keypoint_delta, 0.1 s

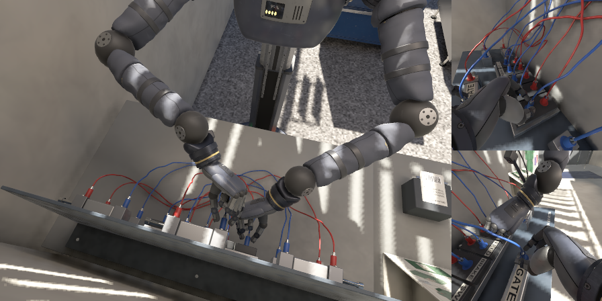R -11 592 146, -18 63 -75, 97 -1 -24, 10, tips 15 30 124, 16 64 126, 7 45 64, -10 42 57, -22 41 52. L 51 730 128, -13 67 -73, 94 -15 -31, 7, tips 17 -32 124, 16 -63 125, 6 -45 62, -11 -43 56, -22 -42 51. Base. Camera 848, -1 88 48, 100 1 0

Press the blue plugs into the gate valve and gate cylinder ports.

R503503504494501504503501501t500498500i499501499m500499506r500498505l501499504 L500507510508494495499495496t499502500i500500500m500500505r500501505l501501504 B500500500
